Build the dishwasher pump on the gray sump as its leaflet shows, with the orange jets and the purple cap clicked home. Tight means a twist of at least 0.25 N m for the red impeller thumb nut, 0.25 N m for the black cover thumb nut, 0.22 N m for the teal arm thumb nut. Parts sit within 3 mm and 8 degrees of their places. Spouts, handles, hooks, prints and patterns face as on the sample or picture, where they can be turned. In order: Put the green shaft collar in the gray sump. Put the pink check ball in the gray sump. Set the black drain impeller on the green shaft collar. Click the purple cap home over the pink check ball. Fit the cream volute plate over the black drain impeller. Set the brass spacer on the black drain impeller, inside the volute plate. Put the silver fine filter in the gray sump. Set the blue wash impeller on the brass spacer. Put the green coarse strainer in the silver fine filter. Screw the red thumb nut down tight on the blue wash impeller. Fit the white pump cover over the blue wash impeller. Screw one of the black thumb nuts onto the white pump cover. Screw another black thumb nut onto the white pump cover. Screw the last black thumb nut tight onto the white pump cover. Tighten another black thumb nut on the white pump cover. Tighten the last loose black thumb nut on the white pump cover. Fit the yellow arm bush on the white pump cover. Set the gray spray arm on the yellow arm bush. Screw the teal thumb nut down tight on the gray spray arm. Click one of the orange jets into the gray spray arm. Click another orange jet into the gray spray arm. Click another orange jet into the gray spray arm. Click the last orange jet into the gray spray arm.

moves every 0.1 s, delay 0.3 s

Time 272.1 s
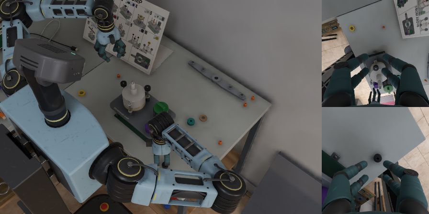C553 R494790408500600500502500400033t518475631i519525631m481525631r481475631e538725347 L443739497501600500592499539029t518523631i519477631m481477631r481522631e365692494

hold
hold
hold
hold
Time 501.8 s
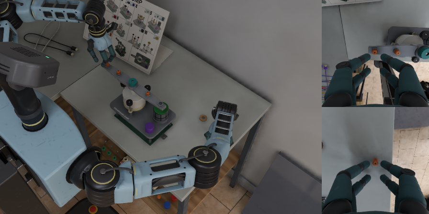C553 R551799428500600500568500426022t519481631i519519631m481519631r481481631e523716361 L440740489500600500575500433020t519519631i519482631m481482631r481518631e363688492

Rt500505500m500496500r500505500
Rt500505500i500495500m500496500r500505500
Rt500505500i500495500m500496500r500505500
Rt500501500i500500501m500496500r500505500
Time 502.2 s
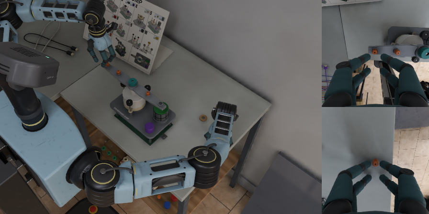C553 R551799428500600500568500426014t519485631i519515631m481516631r481485631e523716361 L440740489500600500575500433020t519519631i519482631m481482631r481518631e363688492

Rt500499500i500501500m500496500r500505500
Ri500500499m500496500r500505500
Rm500496500r500505500
Rm500495500
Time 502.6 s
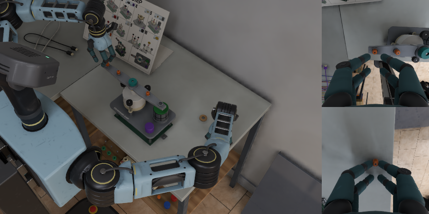C553 R551799428500600500568500426010t519487632i519514632m481511631r481490631e523716361 L440740489500600500575500433020t519519631i519482631m481482631r481518631e363688492

Rm500495500
Rt500512495i500483493m500484492r500516491
Rt500523488i500468481m500470479r500531478
Rt500529482i500460470m500462467r500539466
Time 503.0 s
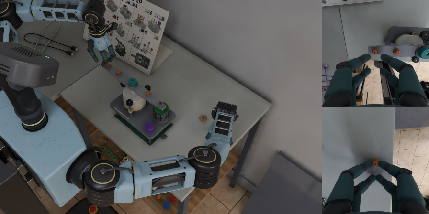C553 R551799428500600500568500426012t519486632i519514631m481508631r481494632e523716361 L440740489500600500575500433020t519519631i519482631m481482631r481518631e363688492

Rm500463469
Rt500526484
hold
hold
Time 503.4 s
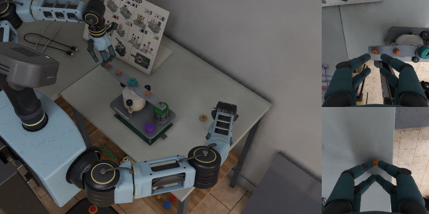C553 R551799428500600500568500426006t519490630i519512630m481505630r481496631e523716361 L440740489500600500575500433020t519519631i519482631m481482631r481518631e363688492

R498489499
R494478500
R484463502
R472455504
R461448505500499500500e504474490
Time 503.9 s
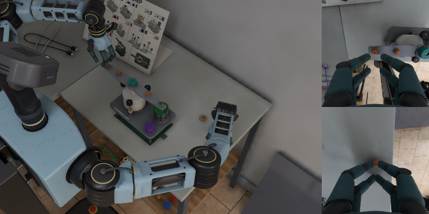C553 R550798428500600500568500426005t519490630i519512630m481505630r481496630e523715361 L440740489500600500575500433020t519519631i519482631m481482631r481518631e363688492

R454445506e502473493
R451444506499498500500e501474497
R450444507e499474501
R450444507
